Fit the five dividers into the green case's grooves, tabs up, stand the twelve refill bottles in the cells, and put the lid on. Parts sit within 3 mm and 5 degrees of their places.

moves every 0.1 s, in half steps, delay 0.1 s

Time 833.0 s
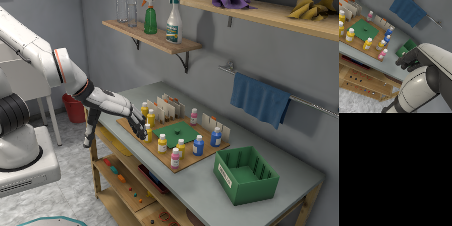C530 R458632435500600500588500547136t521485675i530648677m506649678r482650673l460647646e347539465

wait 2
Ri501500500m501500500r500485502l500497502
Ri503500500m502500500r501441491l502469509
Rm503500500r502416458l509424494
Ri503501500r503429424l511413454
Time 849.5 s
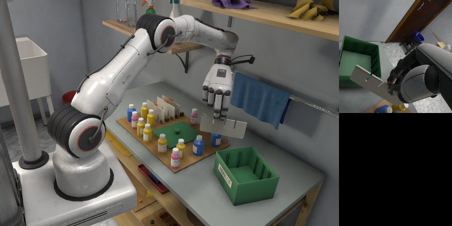C530 R557643492498600493470493405000t521557676i533578678m509577677r486560579l469559572e490556460

R524502437500538500500
R524502437500538500500
R526502439500538500500
R526502439500538500500
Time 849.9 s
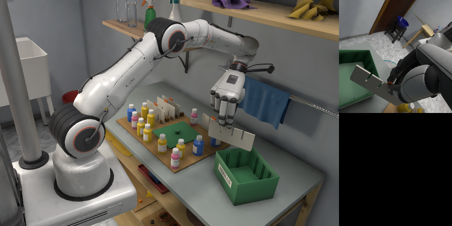C530 R562643479496600494444493417000t521557676i533578678m509577677r486560579l469559572e498557453

R524504439500538502500
R522502442500536500500
R521504446500536500500
R518504456500538500500
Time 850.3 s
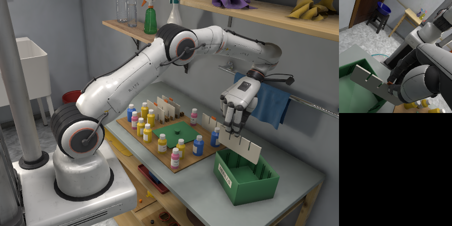C530 R568644465494600496421493439000t521557676i533578678m509577677r486560579l469559572e506561444

R513506465500538500500
R509508475500538500500
R507508481500536500500
R504506484500528500500
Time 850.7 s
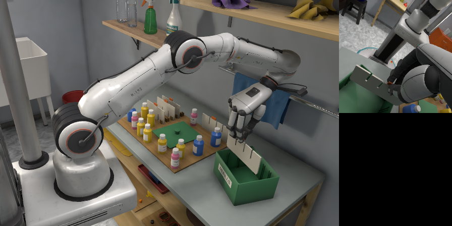C530 R571646460493600497408492462000t521557676i533578678m509577677r486560579l469559572e510563440

R501502490500520498500
R501500494500512498500t501516494r499501500
hold
hold
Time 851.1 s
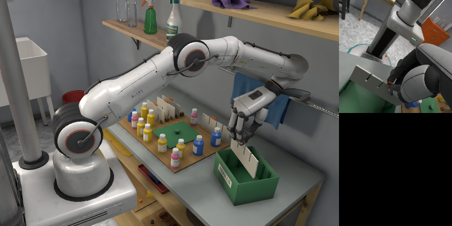C530 R572647458493600498404493474000t521557676i533577678m509577677r485560579l469559572e512564437

hold
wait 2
R496498499
hold
hold
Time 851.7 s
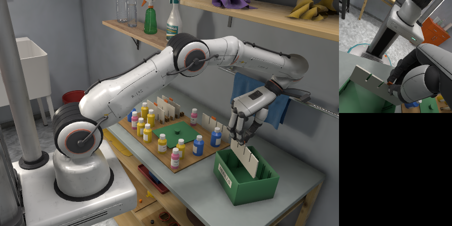C530 R571647458493600498404493474000t521557676i533577678m509577677r485561579l469559572e512564437

hold
R498502500497500504500
R498506502497500506500
R499512504497500506500
R499516504496500503500
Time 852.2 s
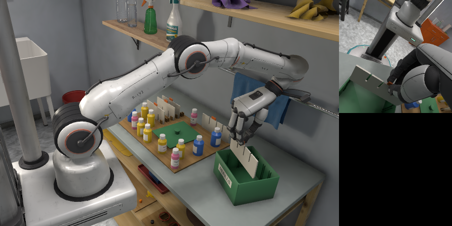C530 R571648459491599496404490474000t521557676i533577678m509577677r485561579l469559572e514568438

R498522502
R498526500
R498528498
R498530498
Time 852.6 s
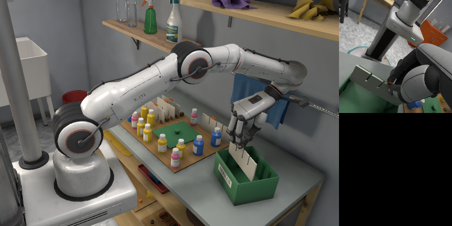C530 R571654459489599494404488474000t521557676i533577678m509577677r485561579l469559572e515571439

R498534498
R498540498
R498552498
R498560498
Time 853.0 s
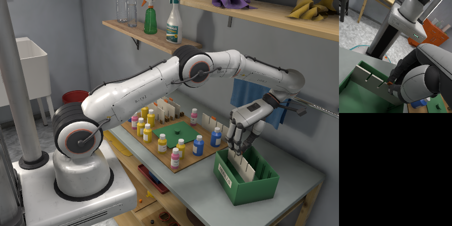C530 R571662459489599494404488474000t521557676i533577678m509577677r485561579l469559572e517575439

R498556498
R501544496
R501532496
R498522498
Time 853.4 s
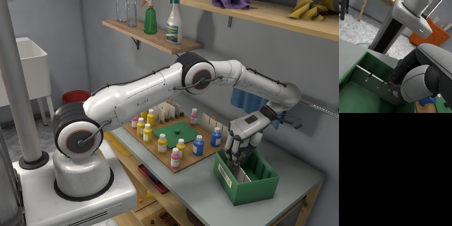C530 R571674459489599494404488475000t521557676i533577678m509577677r485561579l469559572e519580440

R498510498
hold
hold
R498502498t501508497i500496498m500496498
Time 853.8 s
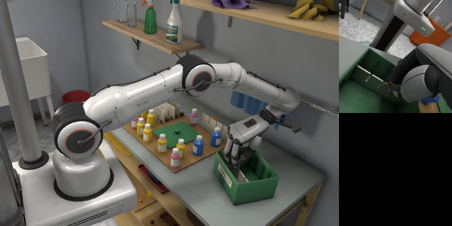C530 R571676459489599495404488474000t521557676i533577678m509577677r485561579l469559572e519580440

R498500498t500499500i500499500m500499500
R498496498i500501500m500501500
R500494498t500499500i499502500m500502500
R500488498t500499500i500503500m500503500
R498478498t500498500i500503500m500503500
R496458497t500495500i500504500m500504500r500500504l501498505
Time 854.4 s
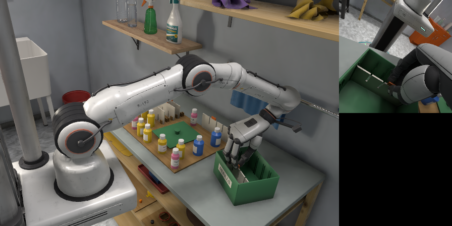C530 R572674458489599495404488474004t520555676i533580678m509580677r485561579l469559572e518579440

R498444502500498500500t501495500i500503500r500498505
R496454512500484500500r500497510l501497508
R495474524500472500500i501501500l500499505
R492492529500464500500r500500505l500500504
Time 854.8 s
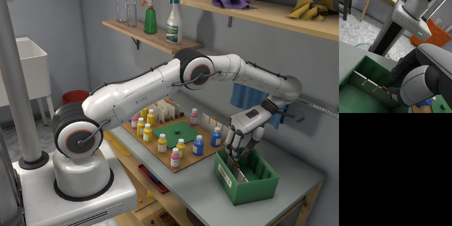C530 R571665460490599495406489467013t521550676i533584678m509584677r486558587l469556579e515575442

R492498531498462500500r500500503l501500502
R492500531498462500500r500500503l501500502
R492500531500464500500l501500502
R492498531500462500500r500499502l500500502
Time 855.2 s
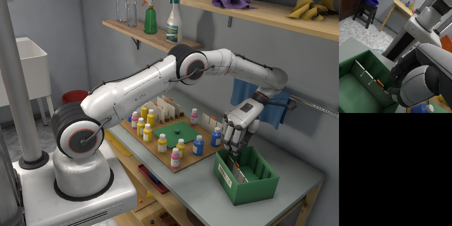C530 R571665466492599492417489445013t521550676i534584678m509584677r486558592l469556582e513575447

R494498529500462500500
R494498529500462500500l501499501
R492500529500462500500l501499501
R492500531500464498500
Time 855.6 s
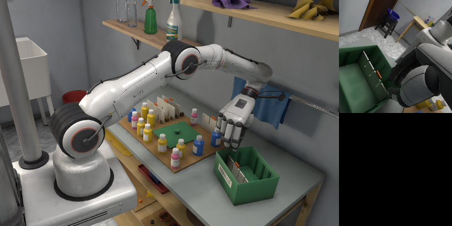C530 R569665474494599490440489421013t521549676i534584678m509584677r486557594l470556584e507572455

R494498529500464498500
R494496529500464500500
R492498529502462500500
R492500529502462498500
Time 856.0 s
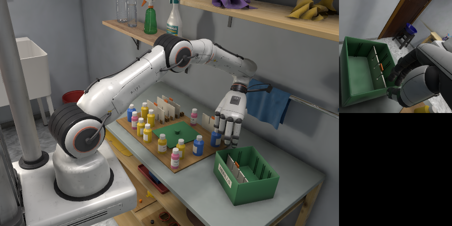C530 R568665481497599489464489407013t521549676i534584678m509584677r486557594l470555584e501569459

R494498529500462498500
R494498529500462500500
R494498529502462500500
R492498529502464500500
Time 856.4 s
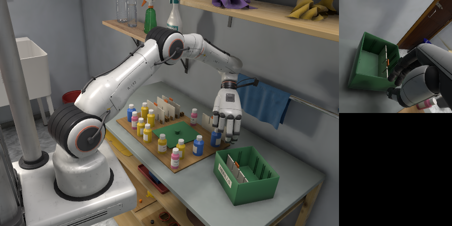C530 R567665488500599489492489401013t521549676i534584678m509584677r486557594l470555584e495564462

R492496529500462498500
R494498529500462498500
R494498529502462500500
R494498529502462500500
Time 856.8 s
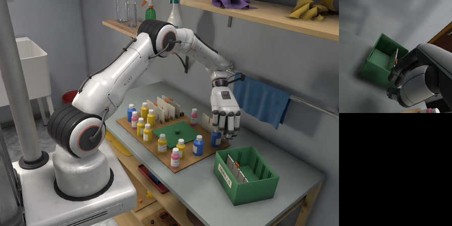C530 R566665494503599490517489402013t521549676i534584678m509584677r486557594l470555584e490560463

R494498528502464498500
R492498527502464500500
R494498528500462500500
R494498528500462498500
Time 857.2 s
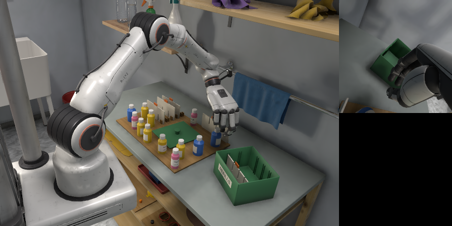C530 R565665501505600492547490412013t521549676i534584678m509584677r486557594l470555584e484554463

R492498527502464498500
R492498527502464500500
R494498528502462500500
R494498528502462500500
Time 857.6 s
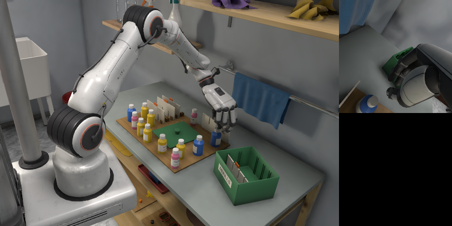C530 R564666508507600493570490430013t521549676i534584678m509584677r486557594l470555584e480549462

R494496528502464500500
R494496528502464500500
R494498528502464500500
R494498528502462500500
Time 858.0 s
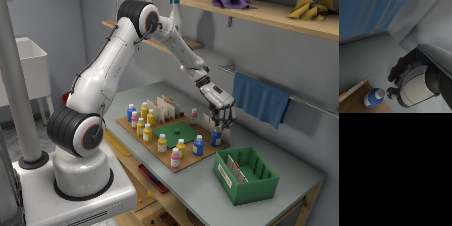C530 R563666515508600496587491452013t521549676i534584678m509584677r486557594l470555584e477546459

R494498528502462500500
R495498526502462500500
R497498526502462498500
R496498528502462498500
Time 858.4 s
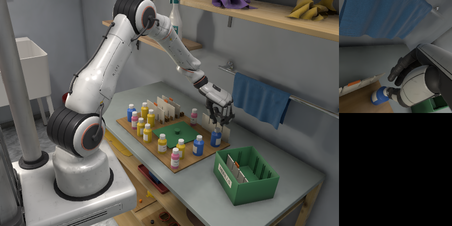C530 R562666521508600497597492476013t521549676i534584678m509584677r486557594l470555584e475543458

R494498528502464500500
R494496528502464500500
R497498526502462500500
R497498526502462500500
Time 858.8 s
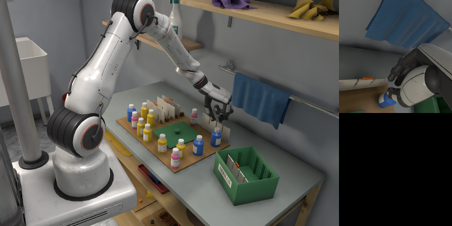C530 R561666529509600500599491507013t521549676i534584678m509584677r486557594l470555584e475541455

R496498528502462500500
R497498526502464500500
R498496528502464500500
R498496528502464500500
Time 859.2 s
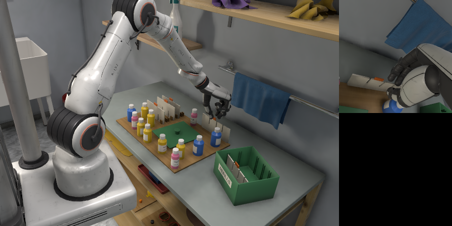C530 R560666535508600502593492536013t521549676i534584678m509584677r486557594l470555584e476541453

R499496526502464500500
R497498520502470500500
R500496514502480500500
R501496506502490500500
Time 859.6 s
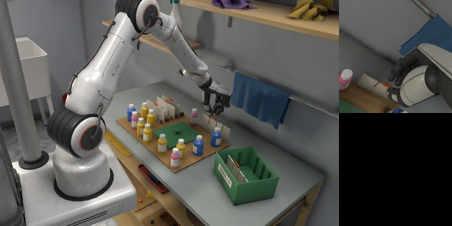C530 R560666541507600503583492556013t521549676i534584678m509584677r486557594l470555584e478542453

hold
hold
R501498496
hold
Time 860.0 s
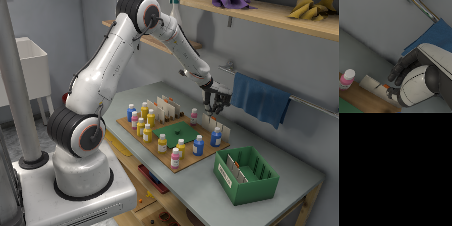C530 R560666542507600504580492559013t521549676i534584678m509584677r486557594l470555584e478542453

hold
R501498496
hold
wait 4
Re499504496
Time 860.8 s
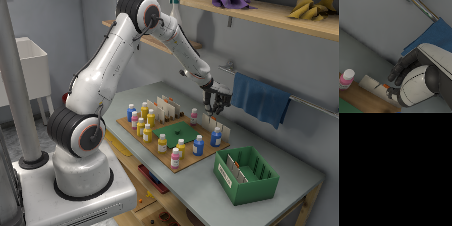C530 R560666542507600504580492559013t521549676i534584678m509584677r486557594l470555584e478542453

Re497508494
R501496496e495510493
Re495512491
Re493514491
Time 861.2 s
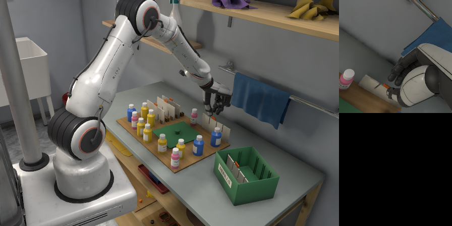C530 R560666542507600504580492559013t521549676i534584678m509584677r486557594l470555584e478543452

Re493518491
Re491518491
Re491522489
Re489524489
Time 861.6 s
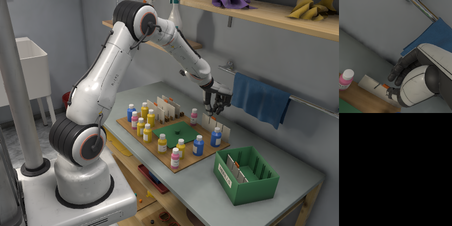C530 R560666542507600504580492559013t521549676i534584678m509584677r486557594l470555584e476548449

R498496498e489526489
Re490528487
Re490530487
Re491530489
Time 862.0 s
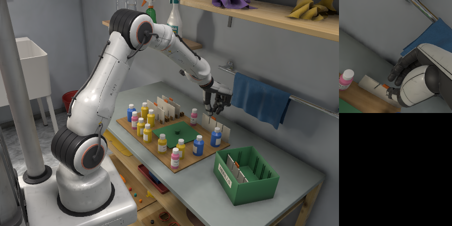C530 R560666542507600504580492559013t521549676i534584678m509584677r486557594l470555584e474552447

Re491530489
R500498498e491532489
Re491534489
Re491534489
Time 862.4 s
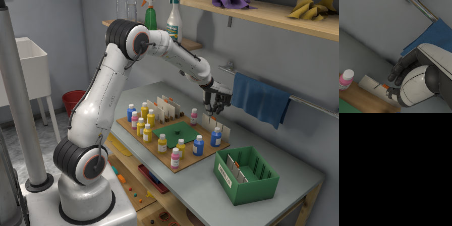C530 R560666542507600504580492559013t521549676i534584678m509584677r486557594l470555584e472559444

Re491534489
Re491534489
Re493534491
Re493534491
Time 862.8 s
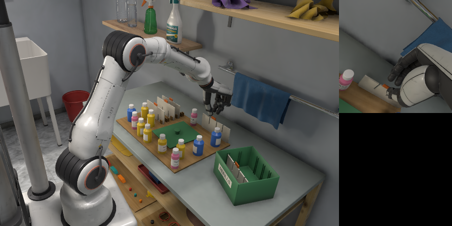C530 R560666542507600504580492559013t521549676i534584678m509584677r486557594l470555584e470566442

Re493534491
Re493536491
Re495536493
Re495536493
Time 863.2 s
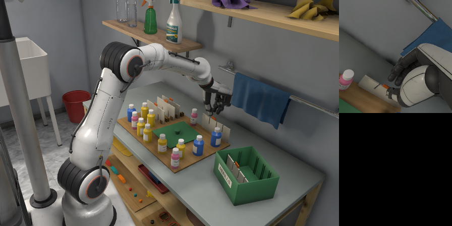C530 R560666542507600504580492559013t521549676i534584678m509584677r486557594l470555584e468574440

R500498498e495534493
Re497530496
Re499522496
R498500498e498518498
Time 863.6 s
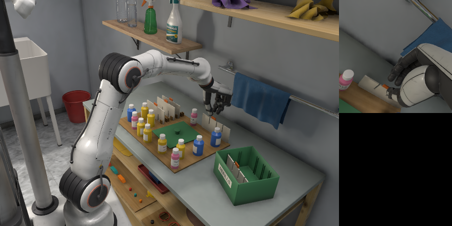C530 R560666542507600504580492559013t521549676i534584678m509584677r486557594l470555584e467581438

Re498514498
hold
Re500508500
hold
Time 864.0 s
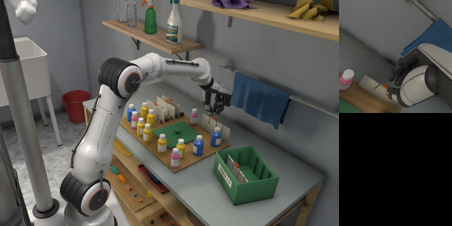C530 R560666542507600504580492559013t521549676i534584678m509584677r486557594l470555584e466584438

hold
hold
hold
R506520503
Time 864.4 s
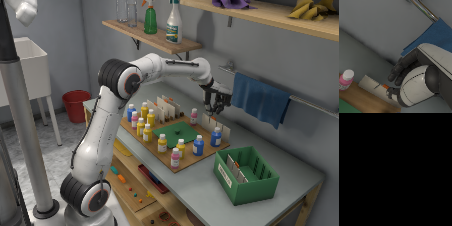C530 R560666542507600504580492559013t521549676i534584678m509584677r486557594l470555584e466584438

R509538505
R508544503
R502532500502500500500
R498518498
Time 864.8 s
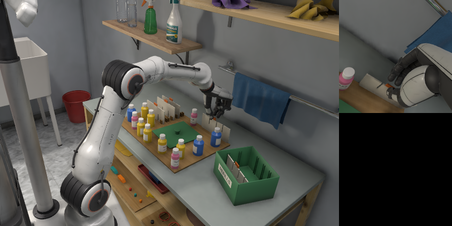C530 R561673543506600504580493559013t521549676i534584678m509584677r486557594l470555584e469586441

hold
hold
hold
R500500498t500502500i500498500m500498500
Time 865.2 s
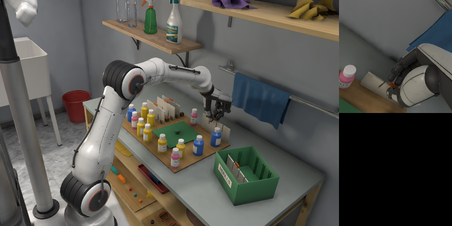C530 R561675543506600505580492559013t521549676i534584678m509584677r486557594l470555584e469586441

Rt500504500i500496500m500496500
Ri500496500
Rt500504500i500495500m500496500
Rt500504500i500495500m500496500
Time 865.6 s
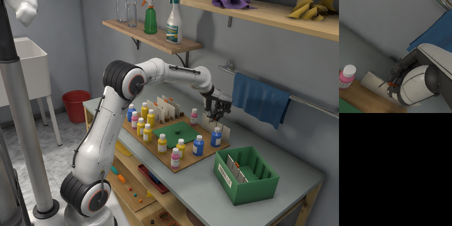C530 R562675543506600505580492559005t521553676i534580678m509580677r486557594l470555584e469586441

Ri500495500m500496500
Rt500499500i500495500m500496500
Rt500506498i499498499m500498499r500500499l500500499
R498494498t501514495i498496497m499496497r500500496l501501497
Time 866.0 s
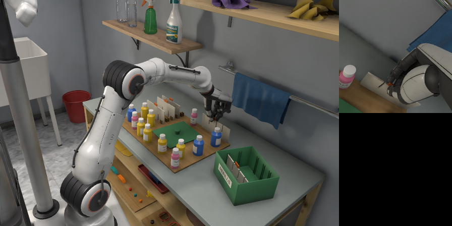C530 R562675543506600505580492559001t521553677i534575678m509576678r486557594l470555584e469586441

R499486496t502521493i498494497m499495497l501501496
R501460494t502518494m499493497r500500496l501501496
R504440486i498492497m500493496r500500496l501501496
R512434457500506500500i498491496m500492496r500501496
